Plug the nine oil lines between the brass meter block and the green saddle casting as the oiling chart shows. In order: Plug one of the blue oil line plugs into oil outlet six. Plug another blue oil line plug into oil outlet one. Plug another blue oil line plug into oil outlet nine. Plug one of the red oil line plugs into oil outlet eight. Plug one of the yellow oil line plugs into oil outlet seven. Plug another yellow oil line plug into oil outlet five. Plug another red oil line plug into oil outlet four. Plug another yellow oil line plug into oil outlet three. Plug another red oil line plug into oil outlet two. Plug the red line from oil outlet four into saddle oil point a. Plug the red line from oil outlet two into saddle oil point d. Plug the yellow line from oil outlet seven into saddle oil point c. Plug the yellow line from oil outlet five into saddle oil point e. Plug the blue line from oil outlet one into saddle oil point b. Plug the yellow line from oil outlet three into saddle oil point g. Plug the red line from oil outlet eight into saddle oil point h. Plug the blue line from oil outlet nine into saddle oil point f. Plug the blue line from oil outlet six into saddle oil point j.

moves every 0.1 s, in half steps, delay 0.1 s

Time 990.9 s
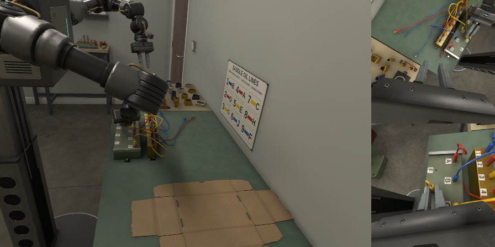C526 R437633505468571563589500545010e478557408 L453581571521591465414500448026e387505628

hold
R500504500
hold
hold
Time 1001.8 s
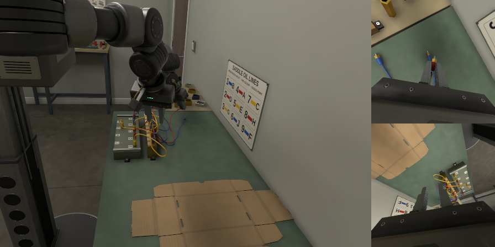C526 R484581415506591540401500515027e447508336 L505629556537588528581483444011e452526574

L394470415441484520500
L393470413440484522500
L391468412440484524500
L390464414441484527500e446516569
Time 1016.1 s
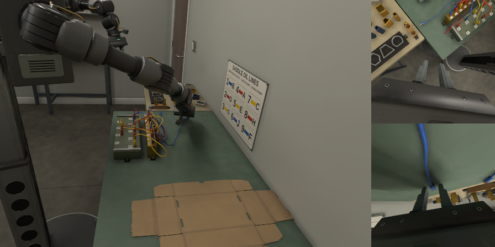C526 R512647565508571570401500512027e481564468 L415581596531591474436500423028e334512629

R500502500
R500500500500500500473
hold
hold
hold
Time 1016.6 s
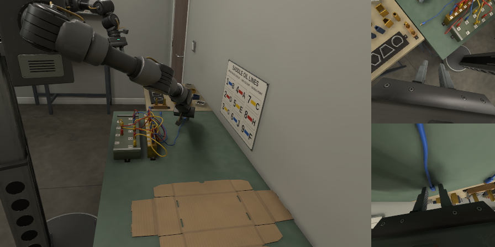C526 R512647565508571570401500512019e480564469 L415581596531591474436500423028e334512629

hold
hold
hold
hold
R498464499e525468484
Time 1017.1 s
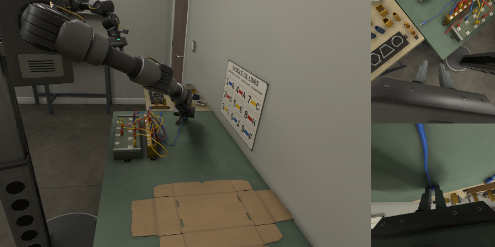C526 R512647565508571570401500512010e480564469 L415581596531591474436500423028e334512629

R495428496500494497500
R481420482498476480500
R462432468496456466500
R452454457495444458500
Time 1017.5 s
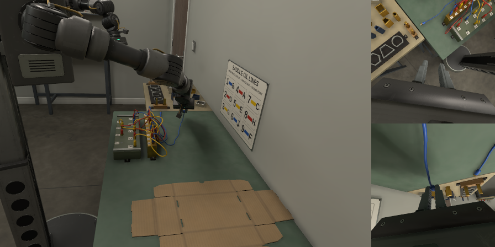C526 R509634563507571570401510500010e489554463 L416581596531591474436500423028e334511629

R449472455495438455500e530440468
R446484455496438454500e523446474
R448484457497438452500e519460469 L499500502
R448484457499438453500e516472467
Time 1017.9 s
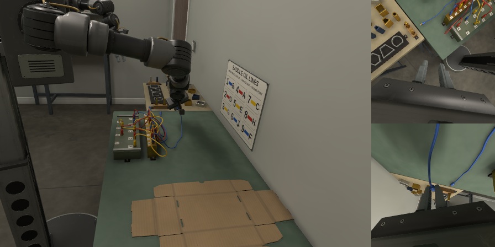C526 R497628553501572569420542457010e496541455 L415581596531591474436500423028e334512629

R447482454500438454500e515478461
R447482454502438456500e513476467
R448484457503438457500e511486463
R448482459505438455500e509486469
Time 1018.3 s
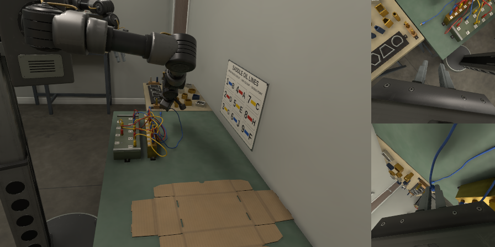C526 R486624543494573568466563430010e499536447 L415581596531591474436500423028e334512629

R446484458505438455500e509488466
R449482458507440455500e507488468
R448482457509438456500e507496462
R449482455509438456500e505496468
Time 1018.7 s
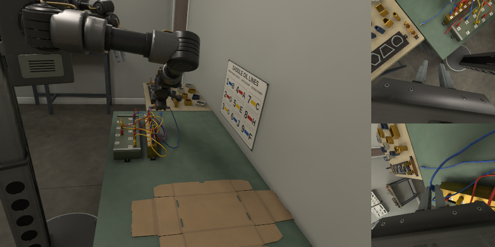C526 R475620534487573567523568430010e501533440 L415581597531591474436500423028e334512629

R449484455512438456500e504492472
R449482458515438455500e504496465
R446484458513438457500e503498470
R448484457513440457500e503494474 Le501494498
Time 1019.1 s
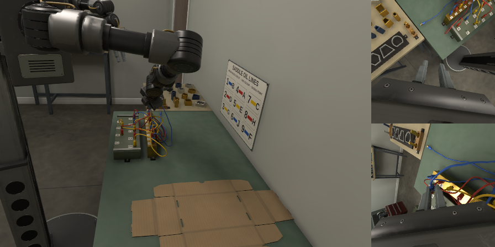C526 R463616524481572566572557459010e502532432 L415581596531591474436500423028e334512629

R448482457515440458500e503504464
R449482458518440458500
R448484457519438456500
R448484457520438458500
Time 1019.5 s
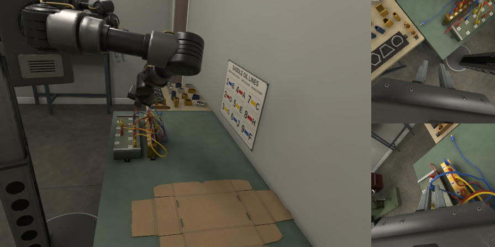C526 R452612514474572565595530504010e503532425 L415581596531591474436500423028e334511629

R448490462520442462500
R453516479515456471500
R464542497510472480500
R478542508
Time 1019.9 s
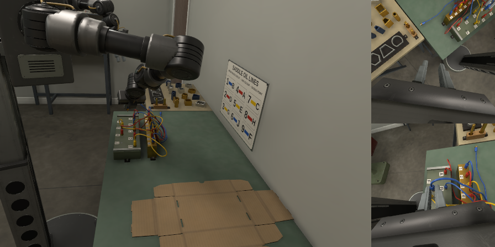C526 R441613508469571563591503542010e502534422 L415581596531591474436500423028e334511629

R488528509501496498500
R496516505
R499508502
hold
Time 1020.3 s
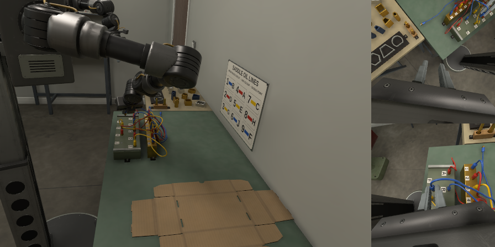C526 R439619510468571563589500545010e501542425 L415581597531591474436500423028e334511629

hold
R500500500
hold
R499500502
R492502514e498502522
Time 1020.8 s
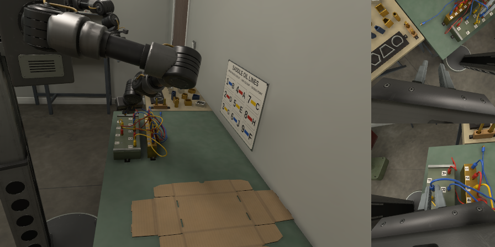C526 R439619510468571563589500545010e501542425 L415581596531591474436500423028e334511629

R485502529e498500542
R478506544e494508556
R475510551e492514559
R481528541e487528546
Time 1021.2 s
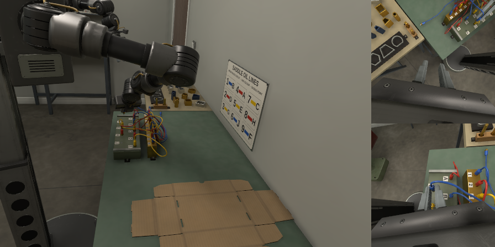C526 R435621517468571563589501545010e500543433 L415581596531591474436500423028e334511629

R487542526e486538527
R494544511e487540510
R499536502e490532500
R500526497e494520498
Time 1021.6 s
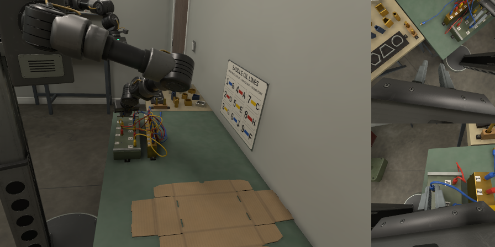C526 R433629522468571563589501545010e498550440 L415581596531591474436500423028e334511629

R498518499e496514499
R499510502e498510496
R500508500e498506499
R501508498e497506500
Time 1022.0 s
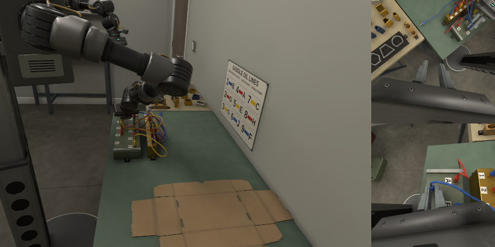C526 R433633522468571563589500545010e496554439 L415581596531591474436500423028e334511629

R501506498e497504500
R500506500e499504502
Re499504502
hold
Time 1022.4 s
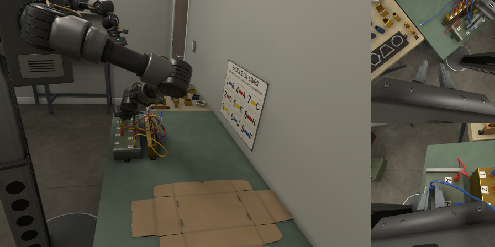C526 R433633522468570563589500545010e496554439 L415581596531591474436500423028e334511629

hold
hold
R500508500
R500512500
R500516500
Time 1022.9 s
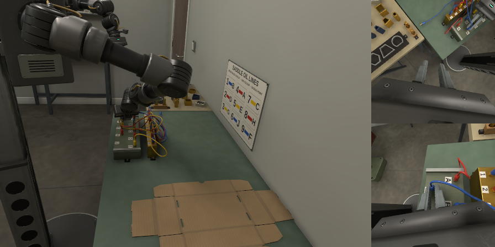C526 R433634522468570563589500545010e496554439 L415581596531591474436500423028e334511629

R500516500
R500520500498500499500
R500522500
R500518500
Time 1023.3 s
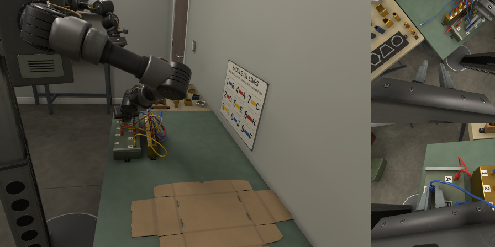C526 R433635522468570564589500545010e496556438 L415581596531591474436500423028e334511629

R500500500498500499500
hold
hold
hold
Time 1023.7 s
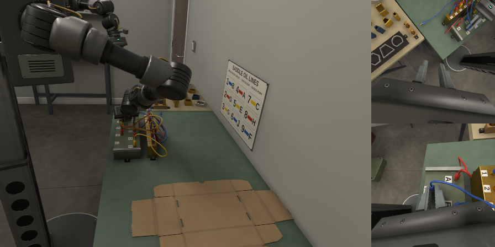C526 R433635522468570564589500545010e496556438 L415581597531591474436500423028e334511629

hold
hold
R500500500498500499500
hold
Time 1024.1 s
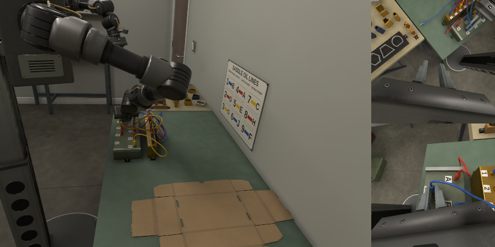C526 R433635522468570564589500545010e496556438 L415581596531591474436500423028e334511629

R500498500
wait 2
R500498500500500500510
R500498500500500500509
hold
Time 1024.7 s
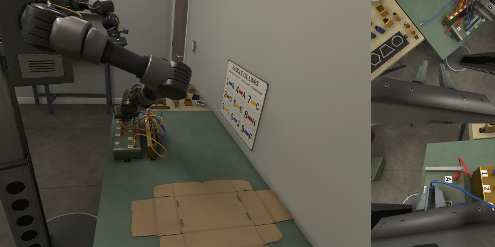C526 R433635522468571563589500545010e496556439 L415581596531591474436500423028e334511629

hold
hold
hold
R506484489
R515456471
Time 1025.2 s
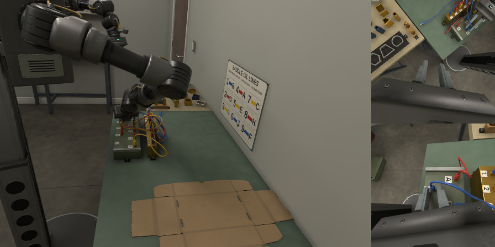C526 R433635522468571563589500545019e496556439 L415581596531591474436500423028e334511629

R521426470496506505508
R520404488492518514500e523412493
R520418510484532523511e515420517
R525460530476548534500e506450528
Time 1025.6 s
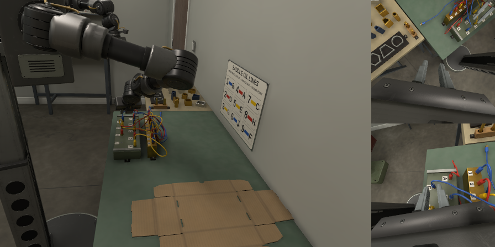C526 R437620517469571563592505539024e500543434 L415581596531591474436500423028e334511629

R529486541472558542503e500472533
R532496543474562543500e497478536
R530498539475562541500e497484533
R532498537474564543500
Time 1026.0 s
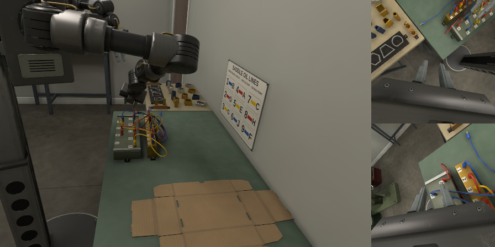C526 R443614525473574561593536497033e501535441 L415581597531591474436500423028e334511629

R529498538477564543505
R530500539478564541500
R529500541478566541500
R530498539479566540500e491498531
